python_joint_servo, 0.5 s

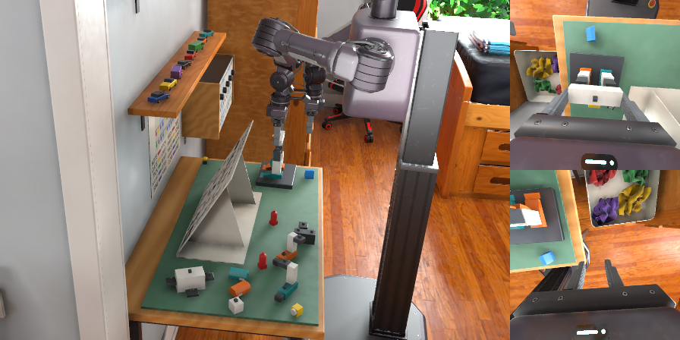R joints 97 91 -128 134 -67 -21 -55, 258 -326 139, 0 0 -100, 6 -100 0, 36. L joints 98 -18 -115 84 -63 10 16, 350 -147 166, 0 0 -100, -5 100 0, 92. Torso joints 741. Base. Camera 95 1689 954, 16 -88 -45, -98 -20 4
right.servo_j([1.693, 1.593, -2.232, 2.345, -1.166, -0.373, -0.957])
right.gripper.move(0.036)
left.servo_j([1.717, -0.315, -2.014, 1.470, -1.099, 0.183, 0.273])
left.gripper.move(0.092)
torso.move(0.741)
base.move(0.000, 0.000, 0.000)

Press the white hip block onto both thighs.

right.servo_j([1.693, 1.594, -2.232, 2.345, -1.166, -0.373, -0.958])
left.servo_j([1.703, -0.315, -2.027, 1.470, -1.085, 0.164, 0.271])
left.gripper.move(0.086)
